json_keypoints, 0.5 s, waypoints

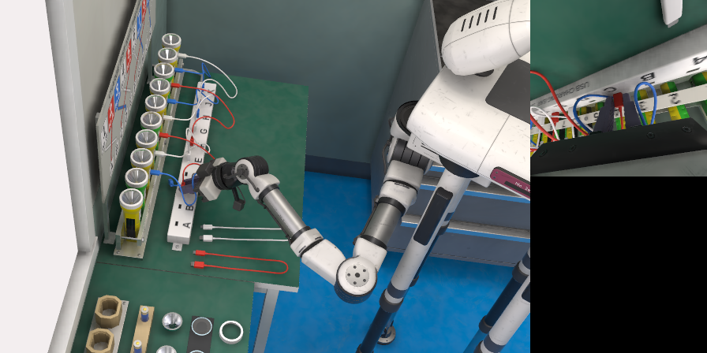R 703 284 832, 73 15 -67, -21 98 0, 17. Base. Camera 23 1297 2285, 28 -60 -75, -84 -53 12
{"arm": {"points": [615.8, 265.8, 912.0, 707.0, 266.1, 831.9, 699.4, 302.0, 831.8]}, "base": [0.0, 0.0, 0.000]}

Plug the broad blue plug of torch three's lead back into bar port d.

{"arm": {"points": [607.5, 264.0, 920.1, 700.3, 258.4, 840.3, 690.1, 306.7, 840.3]}}
